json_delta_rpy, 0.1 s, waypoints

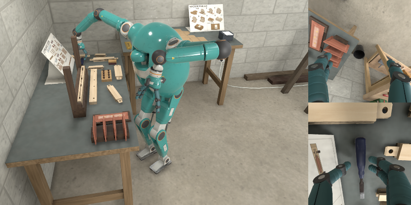R 214 -770 805, 1 0 -100, -89 46 -1, 41, tips 0 -30 145, 12 29 147, -12 29 147. L 395 391 1024, 28 -1 -96, 0 100 -2, 126, tips 0 75 145, 12 -74 147, -12 -74 147. Base. Camera 1011 1147 1703, -54 -62 -57, -76 65 1

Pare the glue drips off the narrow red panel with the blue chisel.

{"right": {"position": {"x": 0.9, "y": -0.1, "z": -10.8}, "rotation": {"roll": 0.0, "pitch": 1.2, "yaw": 0.0}, "thumb": {"thumb_x": 0.0, "thumb_y": 0.4, "thumb_z": -0.3}, "index": {"index_x": 0.0, "index_y": 0.3, "index_z": 0.1}, "middle": {"middle_x": 0.0, "middle_y": 0.3, "middle_z": 0.1}}, "left": {"rotation": {"roll": -0.1, "pitch": 0.5, "yaw": 0.0}}, "base": {"forward": -0.6, "left": 0.5, "turn_left": 0.0}}
